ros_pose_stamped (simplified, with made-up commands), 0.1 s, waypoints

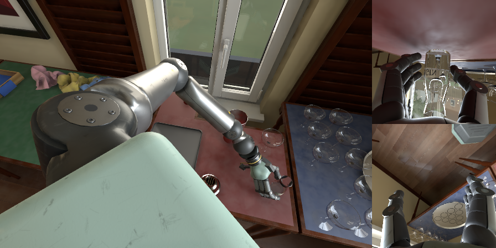R 424 -542 1082, 0 0 -100, 0 100 0, 126, tips 0 -75 145, 23 74 147, 0 74 147, -23 74 147. L 505 3 778, 16 -77 -62, 98 20 -1, 59, tips 0 42 144, 23 -34 147, 0 -34 147, -23 -34 147. Base. Head 52 53. Camera 100 57 1485, 37 47 -80, 79 -62 0
right_pose: {position: {x: 0.4239, y: -0.5415, z: 1.0821}, orientation: {x: 0.000, y: -1.000, z: -0.001, w: 0.001}}
right_gripper: {position: 0.1261}
right_thumb: {thumb_x: 0.0000, thumb_y: -0.0753, thumb_z: 0.1451}
right_index: {index_x: 0.0230, index_y: 0.0736, index_z: 0.1467}
right_middle: {middle_x: 0.0000, middle_y: 0.0736, middle_z: 0.1467}
right_ring: {ring_x: -0.0230, ring_y: 0.0736, ring_z: 0.1467}
left_pose: {position: {x: 0.5052, y: 0.0033, z: 0.7778}, orientation: {x: 0.566, y: 0.699, z: -0.277, w: 0.337}}
left_gripper: {position: 0.0586}
left_thumb: {thumb_x: 0.0000, thumb_y: 0.0422, thumb_z: 0.1444}
left_index: {index_x: 0.0230, index_y: -0.0340, index_z: 0.1468}
left_middle: {middle_x: 0.0000, middle_y: -0.0341, middle_z: 0.1470}
left_ring: {ring_x: -0.0230, ring_y: -0.0338, ring_z: 0.1466}
base: {forward: 0.0000, left: 0.0000, turn_left: 0.000}
head: {pan: 0.905, tilt: 0.929}

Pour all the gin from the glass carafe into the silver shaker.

right_pose: {position: {x: 0.4241, y: -0.5415, z: 1.0820}, orientation: {x: 0.000, y: -1.000, z: -0.001, w: 0.000}}
left_pose: {position: {x: 0.5052, y: 0.0034, z: 0.7779}, orientation: {x: 0.563, y: 0.702, z: -0.276, w: 0.338}}
left_gripper: {position: 0.0551}
left_thumb: {thumb_x: 0.0000, thumb_y: 0.0421, thumb_z: 0.1455}
left_index: {index_x: 0.0230, index_y: -0.0301, index_z: 0.1468}
left_middle: {middle_x: 0.0000, middle_y: -0.0303, middle_z: 0.1469}
left_ring: {ring_x: -0.0230, ring_y: -0.0300, ring_z: 0.1466}
base: {forward: -0.0002, left: -0.0003, turn_left: -0.001}
head: {pan: 0.899, tilt: 0.929}
